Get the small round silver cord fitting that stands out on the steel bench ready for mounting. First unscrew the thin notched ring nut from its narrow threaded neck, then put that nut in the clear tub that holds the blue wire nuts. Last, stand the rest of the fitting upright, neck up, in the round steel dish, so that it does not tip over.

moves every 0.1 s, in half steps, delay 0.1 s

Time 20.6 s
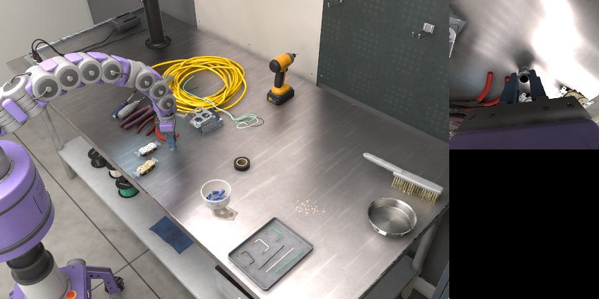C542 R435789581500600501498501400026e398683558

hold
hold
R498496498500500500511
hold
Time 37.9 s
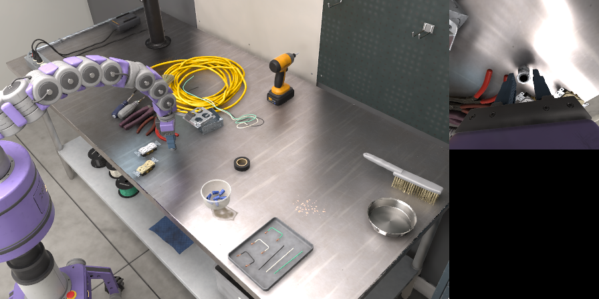C542 R435788581500600500503500400037e398684556

R500496498502582500500
R500496498502602500500
R498496498500610500500
R498498498500610500500
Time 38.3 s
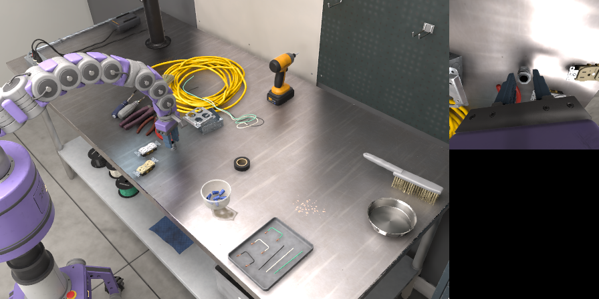C542 R435788581500600501441500419037e398683558

R498498498500612500500
R500496496500612500500
R500496498500612500500
R500496498502610500500
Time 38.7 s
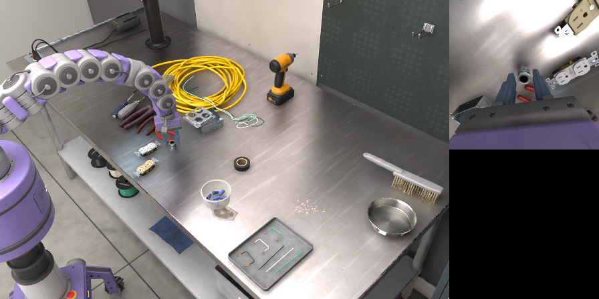C542 R435788581500600500402500479037e398682559

R498496498502610500500
R498496496500612500500
R498496498500612500500
R498496498502610500500
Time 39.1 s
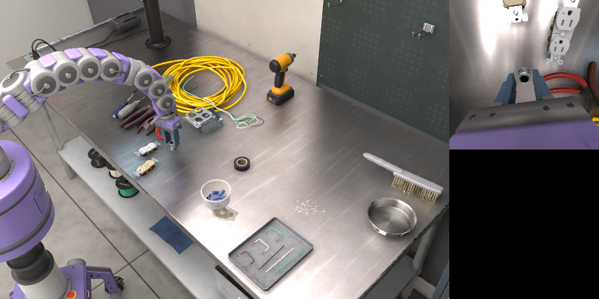C542 R435788581500600500425501566037e398681560

R498496498502612500500
R498496498500612502500
R498498498500612502500
R500498498502612500500
